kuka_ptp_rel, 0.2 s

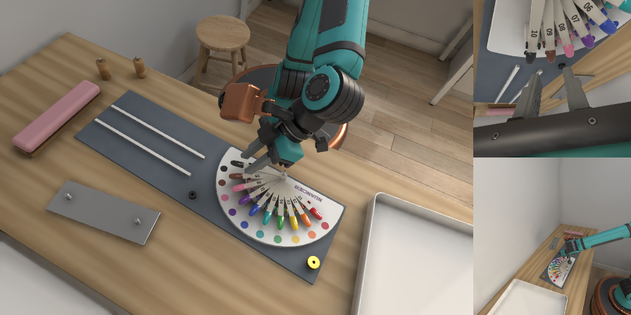R joints -2 -7 121 -39 58 88, 605 -99 104, 22 -53 -82, 92 39 0, 29. Camera 959 -97 653, -55 -5 -84, -20 98 7

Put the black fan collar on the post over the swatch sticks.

PTP_REL {A1 3.32, A2 -1.01, A3 1.01, A4 1.64, A5 -6.79, A6 -10.78}
